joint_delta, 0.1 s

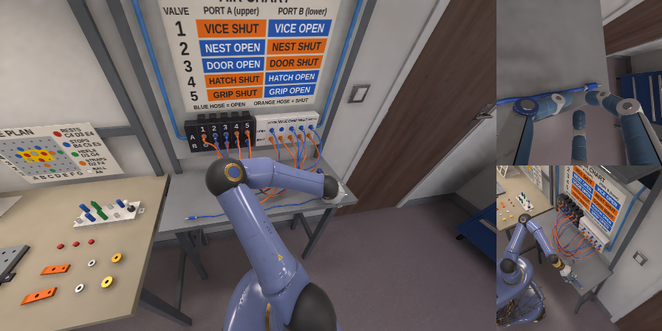R joints 142 -54 90 135 103 33 0, 410 -314 45, 35 -60 -72, -57 -75 35, 21, tips 0 -19 146, 16 9 147, -16 9 147. Torso joints 425. Base. Head -10 41. Camera 23 136 618, 74 -13 -66, -18 -98 0

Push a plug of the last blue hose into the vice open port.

R508499504494500501499500t500500500i500500500m501500500 B500500500
